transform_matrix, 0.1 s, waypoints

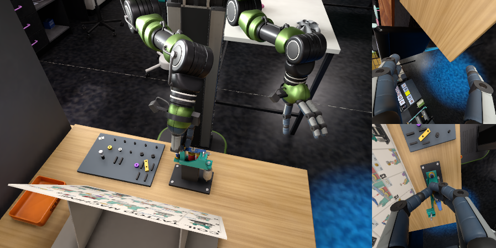R 543 76 1021, -6 2 -100, -98 17 7, 0, tips 0 -11 143, 12 -1 144, -12 7 146. L 413 404 1008, 61 33 -72, -63 -34 -69, 126, tips 0 75 145, 12 -74 147, -12 -74 147. Base. Camera 952 165 1533, -68 -13 -72, -20 98 1
right matrix: -0.170 -0.983 -0.064 0.543 -0.985 0.169 0.017 0.076 -0.006 0.066 -0.998 1.021; gripper: 0.000; thumb: 0.000 -0.011 0.143; index: 0.012 -0.001 0.144; middle: -0.012 0.007 0.146
left matrix: 0.479 -0.632 0.609 0.413 -0.878 -0.343 0.334 0.404 -0.002 -0.695 -0.719 1.008; gripper: 0.126; thumb: 0.000 0.075 0.145; index: 0.012 -0.074 0.147; middle: -0.012 -0.074 0.147
base: 0.000 0.000 0.000

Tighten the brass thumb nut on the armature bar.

right matrix: -0.874 -0.485 -0.030 0.542 -0.486 0.873 0.048 0.074 0.003 0.056 -0.998 1.020; thumb: 0.000 -0.002 0.140; index: 0.012 -0.003 0.143; middle: -0.012 -0.003 0.142
left matrix: 0.476 -0.635 0.608 0.413 -0.879 -0.340 0.333 0.404 -0.005 -0.693 -0.721 1.008
base: -0.001 0.000 0.000
